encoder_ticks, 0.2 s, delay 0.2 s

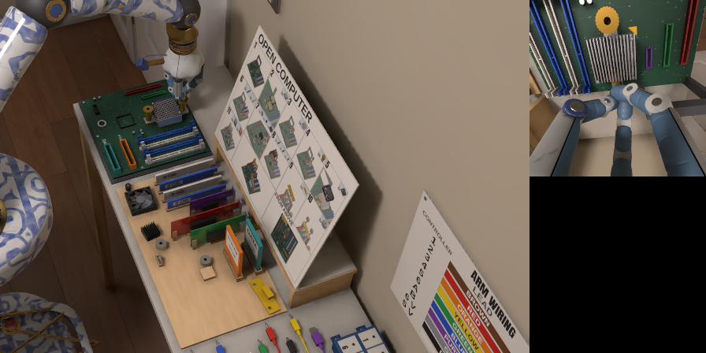R joints -32 49 -19 77 17 57 -43, 582 198 78, 0 0 -100, 60 80 0, 0, tips 0 -3 144, 11 -7 144, 6 6 141. Torso joints 522. Base. Camera 121 -1083 1516, 29 55 -78, 91 -40 6
1680,2605,1829,2926,2245,2695,1555,0,0,-3,144,11,-7,144,6,6,141,522,0,0,2048

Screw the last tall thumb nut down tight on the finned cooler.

1597,2636,1691,2934,2374,2712,2111,43,0,25,122,-29,-18,108,31,-16,110,521,0,0,2048
